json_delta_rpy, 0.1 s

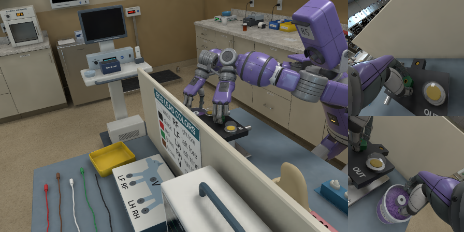R 642 -200 122, 0 0 -100, 96 29 0, 49, tips 15 15 125, 24 79 125, 6 79 125, -10 40 66. L 627 -7 162, 0 0 -100, -69 -73 0, 31, tips 15 -23 125, 24 -70 125, 6 -69 125, -10 -40 66. Base. Camera 1083 816 679, -28 -84 -47, -93 36 -10

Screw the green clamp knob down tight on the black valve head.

{"left": {"rotation": {"roll": 0.0, "pitch": 0.0, "yaw": -7.0}, "grip": 0.14, "thumb": {"thumb_x": 0.9, "thumb_y": -14.7, "thumb_z": -5.9}, "index": {"index_x": -1.0, "index_y": 6.9, "index_z": -2.0}, "middle": {"middle_x": 0.2, "middle_y": 6.1, "middle_z": -1.9}, "ring": {"ring_x": -0.1, "ring_y": 0.2, "ring_z": -2.6}}}
